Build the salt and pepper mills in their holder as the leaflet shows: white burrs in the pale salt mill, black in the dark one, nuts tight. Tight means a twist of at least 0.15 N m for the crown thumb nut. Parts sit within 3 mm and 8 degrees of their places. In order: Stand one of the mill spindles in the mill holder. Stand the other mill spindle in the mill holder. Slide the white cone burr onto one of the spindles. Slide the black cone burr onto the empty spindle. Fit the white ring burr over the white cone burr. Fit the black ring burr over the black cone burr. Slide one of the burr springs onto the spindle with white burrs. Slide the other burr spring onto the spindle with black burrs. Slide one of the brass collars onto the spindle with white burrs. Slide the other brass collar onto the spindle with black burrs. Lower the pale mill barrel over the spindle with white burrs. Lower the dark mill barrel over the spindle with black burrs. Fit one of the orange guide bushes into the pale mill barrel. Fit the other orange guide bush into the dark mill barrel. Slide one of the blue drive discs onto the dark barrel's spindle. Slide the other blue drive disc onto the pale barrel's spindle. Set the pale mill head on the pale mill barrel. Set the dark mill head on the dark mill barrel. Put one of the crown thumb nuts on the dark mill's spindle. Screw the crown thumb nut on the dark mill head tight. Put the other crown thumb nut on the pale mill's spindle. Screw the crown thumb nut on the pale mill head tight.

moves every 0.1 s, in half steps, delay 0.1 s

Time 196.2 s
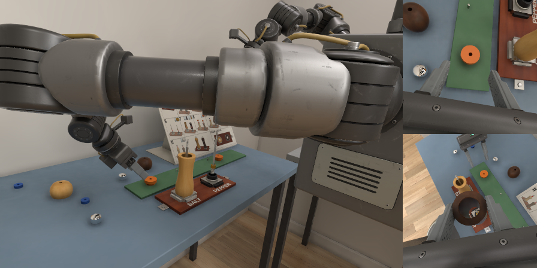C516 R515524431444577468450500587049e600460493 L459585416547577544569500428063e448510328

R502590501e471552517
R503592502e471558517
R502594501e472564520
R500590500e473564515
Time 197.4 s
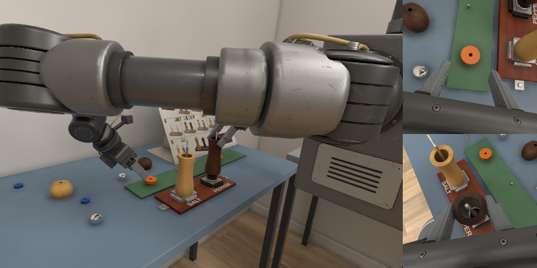C516 R514562431444577468450500586049e589486499 L460585416546577544569500428063e448510328

hold
R503510499
R503520499
R500526500
R500524500
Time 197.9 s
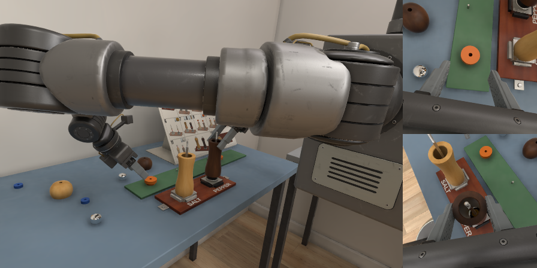C516 R514565431444577468450500586049e589489500 L460585416546577544569500428063e448510328

R500520500
R500512500
R500506500
hold
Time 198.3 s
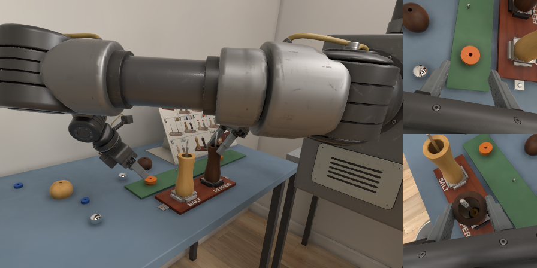C516 R514569431444576468450500586049e588492500 L460585416546577544569500428063e448510328

R502500501
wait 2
R501500498500500500514 L512502511500500500492
L525508524
L535516534
